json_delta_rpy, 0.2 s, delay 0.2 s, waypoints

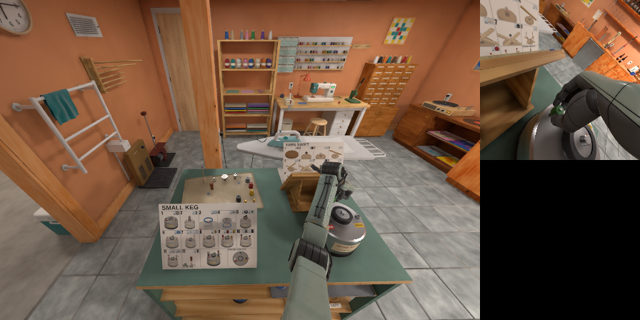R 780 287 185, 0 0 -100, 98 -22 0, 17, tips 20 37 149, 31 73 150, 8 73 150, -13 52 68. Base. Head 57 36. Camera 78 74 830, 44 68 -59, 84 -54 0

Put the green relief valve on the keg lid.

{"arm": {"position": {"x": -0.8, "y": 1.8, "z": -7.8}, "rotation": {"roll": 0.2, "pitch": -0.1, "yaw": 0.9}, "grip": 0.02, "thumb": {"thumb_x": 0.8, "thumb_y": 12.2, "thumb_z": -3.3}, "index": {"index_x": -1.3, "index_y": -5.9, "index_z": -1.7}, "middle": {"middle_x": -0.6, "middle_y": -6.3, "middle_z": -2.7}, "ring": {"ring_x": 0.0, "ring_y": -0.6, "ring_z": -0.1}}, "head": {"pan": -0.1, "tilt": 0.0}}
